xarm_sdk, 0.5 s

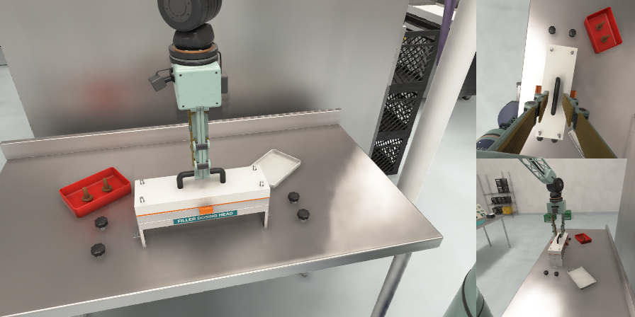R 605 -415 1043, 0 0 -100, -1 -100 0, 40. Base. Camera 674 234 1505, -19 -80 -57, -97 23 1
arm.set_servo_cartesian([604.5, -414.9, 1042.8, 179.7, -0.1, -0.4])
arm.set_gripper_position(191)
base.move(0.0, 0.0, 0.0)

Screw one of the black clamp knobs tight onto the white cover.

arm.set_servo_cartesian([539.3, -421.9, 1077.8, 179.9, 0.2, 5.5])
arm.set_gripper_position(220)
base.move(-0.1, 0.0, 0.0)
